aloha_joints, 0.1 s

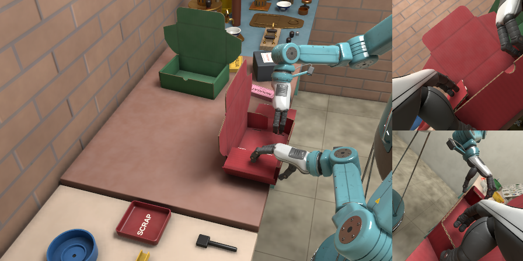R joints 34 27 -36 99 67 -82 -53, 418 -104 55, 0 0 -100, -4 100 0, 51, tips 16 13 125, 21 78 125, 4 79 125. L joints 39 43 -91 122 141 72 -82, 417 105 61, 52 -14 -84, -84 9 -53, 77, tips 15 -1 125, 21 -93 125, 4 -94 125. Torso joints 304. Base. Camera 326 898 849, 28 -72 -64, -95 -32 -5
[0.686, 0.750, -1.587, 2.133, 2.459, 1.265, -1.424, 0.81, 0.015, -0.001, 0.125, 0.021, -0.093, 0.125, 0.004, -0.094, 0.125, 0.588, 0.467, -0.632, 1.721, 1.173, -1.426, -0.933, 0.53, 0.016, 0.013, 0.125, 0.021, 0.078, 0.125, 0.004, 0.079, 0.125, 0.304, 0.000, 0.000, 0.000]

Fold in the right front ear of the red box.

[0.693, 0.747, -1.588, 2.107, 2.540, 1.242, -1.433, 0.65, 0.015, -0.001, 0.125, 0.022, -0.087, 0.126, 0.003, -0.070, 0.124, 0.588, 0.384, -0.651, 1.724, 1.034, -1.375, -0.752, 0.51, 0.014, 0.015, 0.124, 0.021, 0.079, 0.125, 0.004, 0.079, 0.125, 0.304, 0.000, 0.000, 0.000]
